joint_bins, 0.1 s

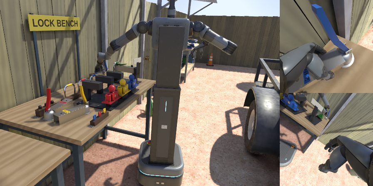R joints -30 57 25 141 94 -79 -44, 342 -297 1143, 1 1 -100, 35 94 1, 58, tips 17 9 124, 27 84 125, 6 85 125, -16 84 121. L joints 5 57 -14 54 58 -40 37, 449 685 898, 2 -26 -96, -60 -77 20, 59, tips 17 -8 124, 27 -84 125, 6 -84 125, -16 -83 121. Torso joints 865. Base. Camera -1694 111 1437, 94 6 -33, 8 -100 3

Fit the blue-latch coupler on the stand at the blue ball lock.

128 128 128 128 128 128 128 155 128 128 128 128 128 128 128 128 128 128 128 128 125 130 130 133 127 126 131 150 128 126 128 128 128 128 128 128 128 128 128 128 128 128 128 128
